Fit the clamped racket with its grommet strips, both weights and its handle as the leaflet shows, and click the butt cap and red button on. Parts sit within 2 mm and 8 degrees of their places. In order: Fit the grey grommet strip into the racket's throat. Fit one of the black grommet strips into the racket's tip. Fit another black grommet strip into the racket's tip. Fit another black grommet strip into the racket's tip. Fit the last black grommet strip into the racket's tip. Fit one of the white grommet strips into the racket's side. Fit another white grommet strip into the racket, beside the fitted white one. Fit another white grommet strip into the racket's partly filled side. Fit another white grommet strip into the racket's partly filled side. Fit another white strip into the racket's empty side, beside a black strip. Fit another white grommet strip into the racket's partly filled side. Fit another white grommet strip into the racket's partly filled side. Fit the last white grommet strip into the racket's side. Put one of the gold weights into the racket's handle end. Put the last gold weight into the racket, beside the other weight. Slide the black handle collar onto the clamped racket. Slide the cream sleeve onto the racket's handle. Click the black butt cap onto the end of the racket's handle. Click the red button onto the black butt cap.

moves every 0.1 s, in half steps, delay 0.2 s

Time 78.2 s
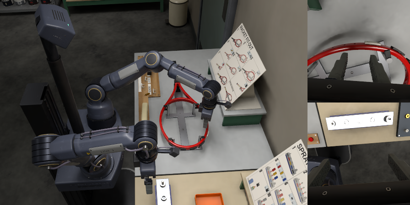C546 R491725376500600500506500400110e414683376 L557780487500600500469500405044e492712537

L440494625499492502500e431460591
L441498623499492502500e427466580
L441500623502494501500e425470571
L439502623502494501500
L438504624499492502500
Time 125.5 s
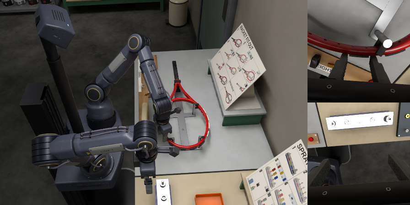C546 R491725376500600500505500400110e414683376 L504792469499600500543500410041e479694532

L485458533501502498500
L477472564500504500503
L471486596500508500500
L465494617500510500500e423476579
L463502625500510500500e417478573
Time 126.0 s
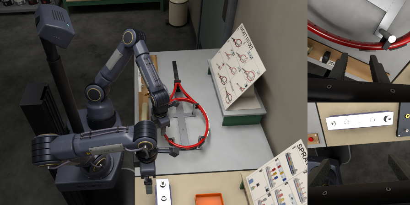C546 R491725376500600500505500400110e414683376 L501783478499600500541500409041e468687542

L463508627500510500500e410478561
L465512625500510500500
L466514623500510500500
L465516625502512501500
L465516627502512501500
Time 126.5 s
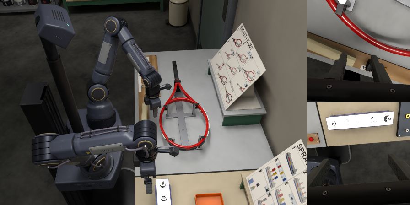C546 R491725376500600500505500400110e415683377 L492785510500600499532499405044e443681556

L466518623502510501500
L465520625500510500500
L465522625500510500500
L468522622502512501500
L467524626502512501500
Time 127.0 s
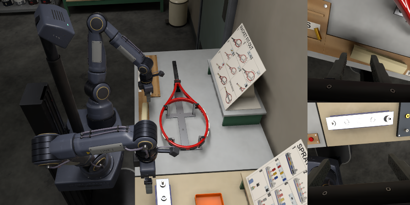C546 R491725376500600500505500400110e415683377 L483790543500600499523499403044e426678555

L468526622502510501500
L471526612502510501500
L474526599502510501500
L482524570
L488520544501504498500
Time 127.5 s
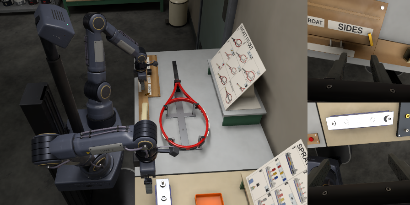C546 R491725376500600500505500400110e415683377 L475797574500600499514500401044e426680559

L495510519
hold
L498498499502500501500
hold
hold
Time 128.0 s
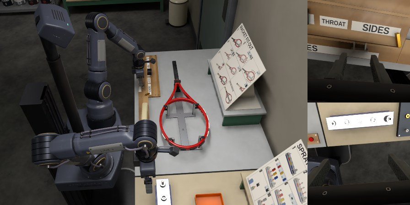C546 R491725377500600500505500400110e415683377 L473800582500600500511500401044e427681561

L501516498
L501530498e510518525
L498532499
L498522499
L498512499
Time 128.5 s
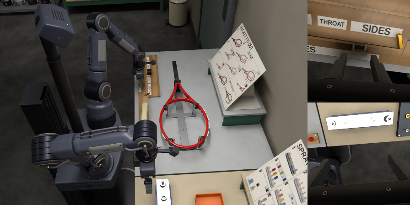C546 R491725376500600500505500400110e415683377 L473804582500600500511500401044e429684565

hold
hold
L500498500500500500460
L500498500500500500460
L499498498500500500460
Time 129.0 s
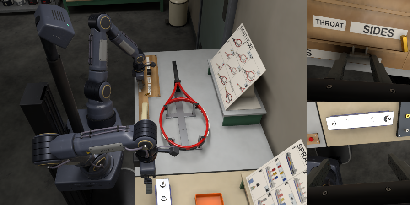C546 R491725377500600500505500400110e415683377 L473807582500600500511500401044e430685566

hold
L498500499500500500490
L499500502500500500490
L500500500500500500490
hold
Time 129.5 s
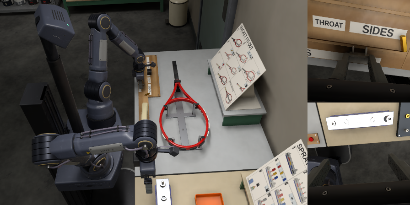C546 R491725376500600500505500400110e415683377 L473807582500600500511500401035e430685566

L498500499
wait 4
L499478498
L501458490
L506452462
L512460429500498500500
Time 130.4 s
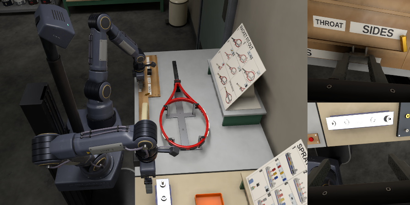C546 R491725377500600500505500400110e415683377 L473804582500600500511500401035e428682563

L518466399500496500500
L521470379498496499500
L523474372498496499500
L524476370498496499500
L524480370498496499500
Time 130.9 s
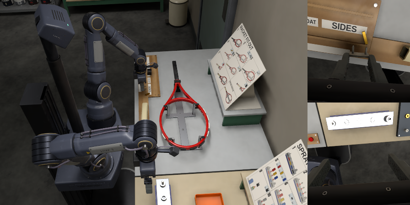C546 R491725376500600500505500400110e415683377 L477794558500600500514500401035e425678554

L524482370498496499500
L526484370498496501500
L526484368498496501500e578520516
L527486366498496499500e595524506
L526488370498496499500
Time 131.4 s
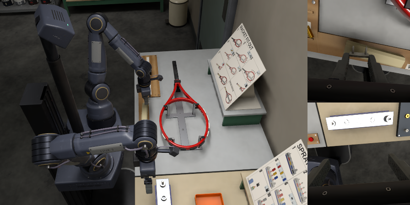C546 R491725376500600500505500400110e415683377 L484789524500600501517501401035e437680556

L526492368498496499500
L527494375498496499500
L525500389498496499500
L519508412
L516520446e555524465
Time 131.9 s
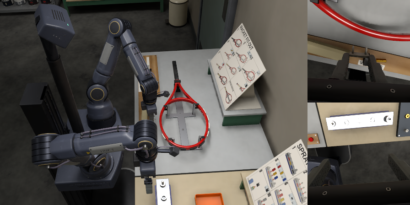C546 R491725376500600500505500400110e415683376 L491787490500600500521500402035e463686547

L512526478501498498500e536520482
L507520496
hold
hold
hold
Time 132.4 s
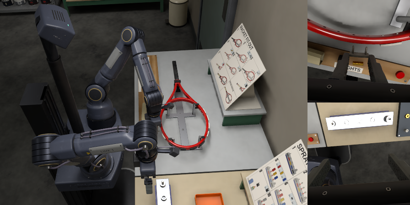C546 R491725376500600500505500400110e414683376 L495792480500600501522501403035e471690541

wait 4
L499500502
L501500502
L505500503
L509498504
L509498504
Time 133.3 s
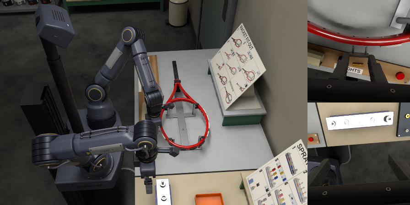C546 R491725376500600500505500400110e415683376 L496792481500600500522500403035e471690542

L509498504
L509500504
L512500503
L510500503
L509498504
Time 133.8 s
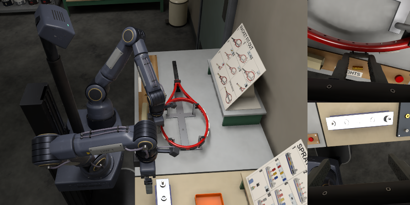C546 R491725376500600500505500400110e415683376 L499792481500600500522500403035e472691542

L507498504
hold
hold
hold
L498500501500500500500
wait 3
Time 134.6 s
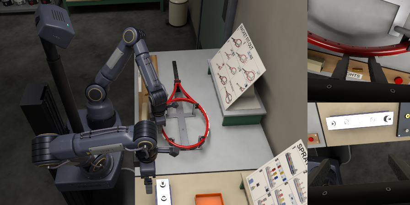C546 R491725376500600500505500400110e415683377 L500792482499600500522501403035e473692542

L499498502500500500510
L499498502500500500506
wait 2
L498492501
L496472501499500498500
L491456510
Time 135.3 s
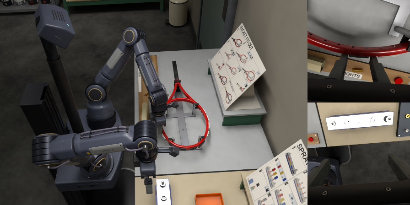C546 R491725376500600500505500400110e415683377 L500791482499600501522501403041e473691542

L484462539500502500500
L481474574
L478488608500504500500
L473496627500504500500
L473504636500504500500e401480546
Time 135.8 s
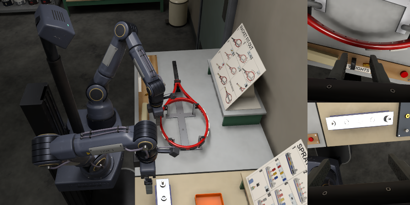C546 R491725376500600500506500400110e415683377 L497784495500600500521500402041e458685551

L473508636500504500500
L474510632502504501500
L473512634502506501500
L473514634
L476514632500504500500
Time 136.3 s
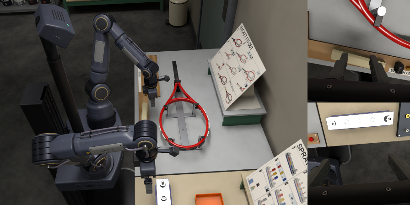C546 R491725376500600500505500400110e415683377 L490786531500600500517500401041e433680557

L475514636502506501500
L475516636502506501500
L475516634502504501500
L476516630500504500500
L475518634502506501500
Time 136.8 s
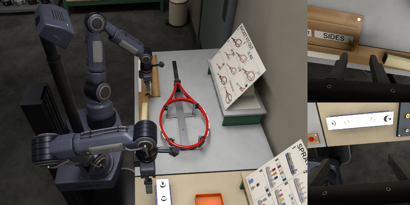C546 R491725376500600500505500400110e415683377 L483790566500600499513500401041e426679557

L476520632502506501500e505524543
L477520635
L476518630500504500500
L475520634502506501500
L477520628502506499500
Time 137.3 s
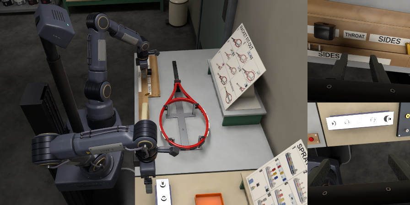C546 R491725377500600500505500400110e415683377 L477795601500600499509499400041e428686568

L478520622
L481516605500504500500
L487512581
L493508550
L496502522
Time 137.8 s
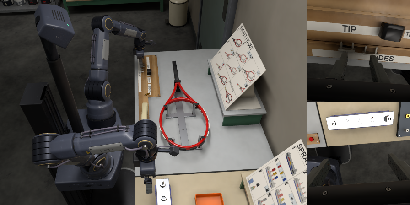C546 R491725377500600500505500400110e415683377 L472800630500600499505499400041e430698581

hold
hold
hold
hold
hold
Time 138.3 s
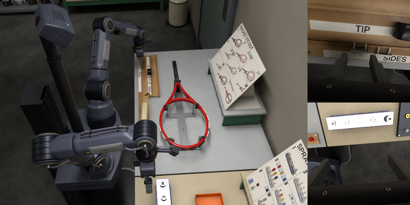C546 R491725377500600500505500400110e415683377 L471801633500600500505500400041e430699583

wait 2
L499514496e496508507
L497530495
L497532497
L498522499
L500510500
hold
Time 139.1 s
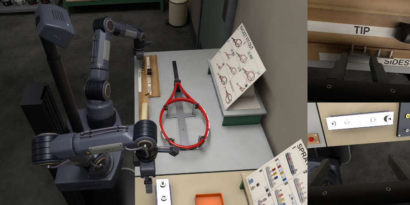C546 R491725377500600500505500400110e415683377 L471806633500600499505499400041e430702585

hold
L498498499502500501460
hold
hold
hold
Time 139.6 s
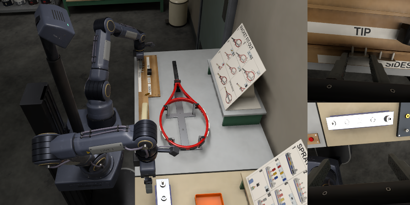C546 R491725377500600500505500400110e415683377 L471807633500600500505500400041e430702585

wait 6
L498498499
hold
hold
L499476498
L498456491
L503448466
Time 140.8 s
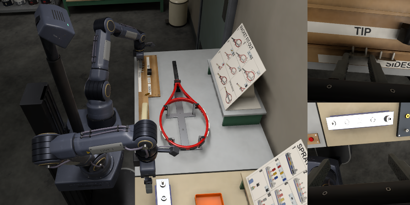C546 R491725377500600500505500400110e415683377 L471807633499600500505500400035e430701584

L507458434
L513462404
L516468384498502499500
L515474378
L516478374
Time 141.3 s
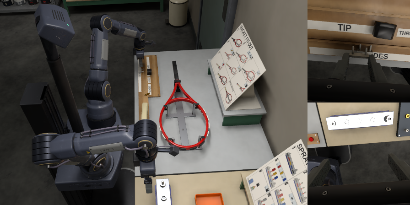C546 R491725377500600500505500400110e415683377 L473795618500600501505501400035e428689572

L516480374500502500500
L517482372
L516484374498502499500
L516486374
L517488372
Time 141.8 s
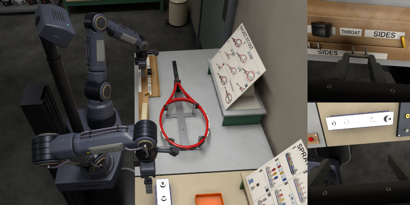C546 R491725376500600500505500400110e415683377 L478790585500600501503501400035e425679557

L517490372498502499500
L516492374
L518492375
L518494375e528510520
L519494371498502499500
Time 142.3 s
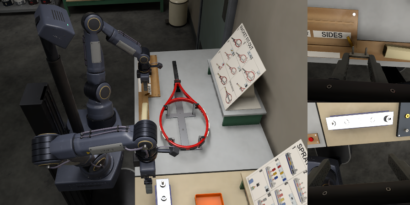C546 R491725376500600500505500400110e415683377 L483787551500600501502501400035e424677553

L518496375
L519498371498502499500
L520500375
L520502377
L517506395498502499500
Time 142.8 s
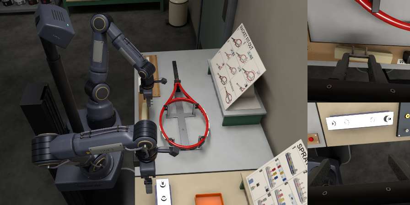C546 R491725376500600500505500400110e415683377 L488786517500600500500500400035e443682558

L516512415
L513522450
L510528478
L503518495500500500500
L500506500
